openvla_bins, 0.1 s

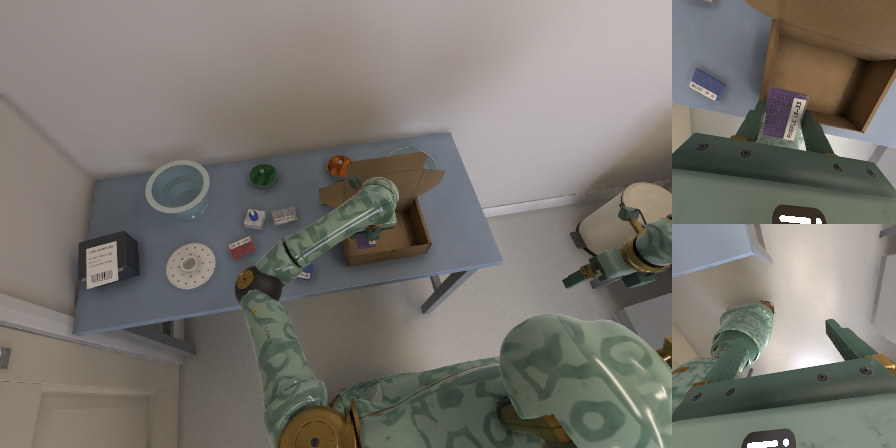R 555 115 755, -1 45 89, 98 -16 9, 110. L 71 21 883, -4 32 95, 98 -15 9, 49. Base. Camera 945, 1 -45 -89

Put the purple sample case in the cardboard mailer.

128 128 128 128 128 128 255 140 121 138 128 128 128 101 128 128 128
